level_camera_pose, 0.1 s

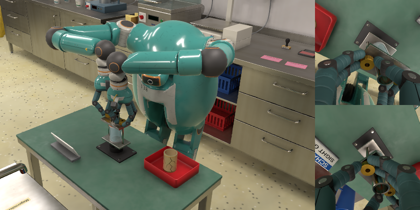R -168 608 1112, 2 99 -11, 98 0 22, 15, tips 0 -18 145, 12 8 144, -12 19 146. L -111 608 1043, 3 99 12, -98 0 22, 17, tips 0 19 145, 12 -12 146, -12 -19 147. Base. Camera 763, 1 46 89, 100 -3 0
R458652528502599489598500522015t500500500i500500500m500500500 L472652511503599512402500522017t500500500i500500500m500500500 B500500500

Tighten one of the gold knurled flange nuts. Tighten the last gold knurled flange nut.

R457652528507599491577500564019t500499500i500501500m500503500 L473652511497599512403500475023t500503500i500496500m500496500
